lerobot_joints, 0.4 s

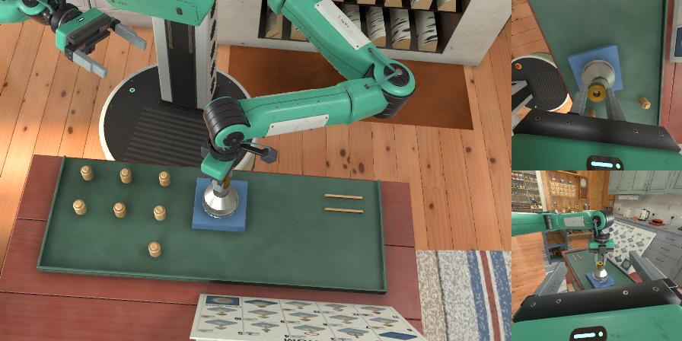R joints 78 45 -75 144 26 -32 -132, 408 38 317, 35 93 -7, 91 -32 25, 110. L joints 76 57 -70 115 -96 100 132, 531 282 137, 5 0 -100, 97 -24 5, 30. Torso joints 563. Base. Camera 1094 403 1233, -48 -5 -88, -22 97 7
{"right_j1.pos": 77.9, "right_j2.pos": 45.0, "right_j3.pos": -75.1, "right_j4.pos": 143.9, "right_j5.pos": 25.9, "right_j6.pos": -31.8, "right_j7.pos": -132.3, "right_grip.pos": 100, "left_j1.pos": 76.5, "left_j2.pos": 56.5, "left_j3.pos": -69.5, "left_j4.pos": 114.9, "left_j5.pos": -95.6, "left_j6.pos": 100.0, "left_j7.pos": 132.1, "left_grip.pos": 28, "t1.pos": 562.7, "forward.pos": 0.0, "left.pos": 0.0, "turn_left.pos": 0.0}

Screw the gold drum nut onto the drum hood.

{"right_j1.pos": 77.9, "right_j2.pos": 45.0, "right_j3.pos": -75.1, "right_j4.pos": 143.8, "right_j5.pos": 25.9, "right_j6.pos": -31.7, "right_j7.pos": -132.4, "right_grip.pos": 100, "left_j1.pos": 76.3, "left_j2.pos": 56.2, "left_j3.pos": -69.7, "left_j4.pos": 114.6, "left_j5.pos": -95.8, "left_j6.pos": 99.8, "left_j7.pos": 132.2, "left_grip.pos": 0, "t1.pos": 562.5, "forward.pos": -0.2, "left.pos": 0.0, "turn_left.pos": 0.0}
